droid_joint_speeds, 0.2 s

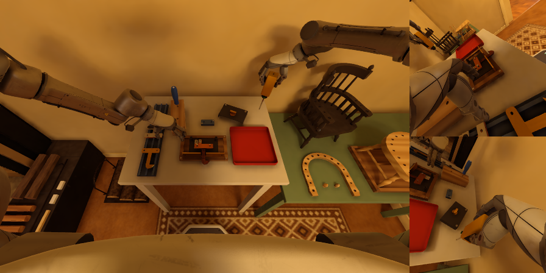R joints 81 63 -87 81 123 -45 -44, 739 -290 223, 3 -2 -100, 43 90 0, 36, tips 14 23 134, 24 75 135, 6 75 135, -11 75 131. L joints 84 55 -128 97 -6 20 68, 547 160 70, 0 -1 -100, 0 100 -1, 97, tips 9 5 134, 26 -108 135, 7 -108 135, -11 -43 70. Torso joints 843. Base. Head 0 55. Camera 130 0 680, 57 0 -82, 0 -100 0

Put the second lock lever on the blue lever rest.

[0.00, 0.00, 0.00, 0.00, 0.00, 0.00, 0.00, 0.80, 0.000, 0.000, 0.000, 0.000, 0.000, 0.000, 0.000, 0.000, 0.000, 0.000, 0.000, 0.000, 0.11, -0.38, 0.02, 0.14, 0.05, -0.38, 0.27, 0.07, 0.000, 0.000, 0.000, 0.000, 0.000, 0.000, 0.000, 0.000, 0.000, 0.000, 0.000, 0.000, 0.000, 0.000, 0.000, 0.00, 0.00, 0.00]
